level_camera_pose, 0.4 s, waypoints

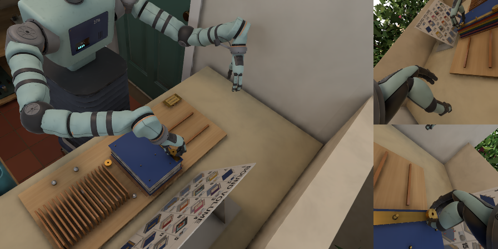R 32 757 472, 0 100 -3, 100 0 8, 16, tips 11 25 104, 20 54 105, 6 53 105. L 255 691 774, 0 100 0, -19 0 98, 60, tips 13 -3 104, 18 -76 105, 4 -76 105. Base. Camera 858, 8 78 62, 99 -10 0
R508689368500600497600500508016t500500500i500500500m500500500 L564673444500600500481500598060t500500500i500500500m500500500 B500500500

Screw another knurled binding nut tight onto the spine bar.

R508690368499600498590500456001t505516495i499491498m500492497 Lt500499500
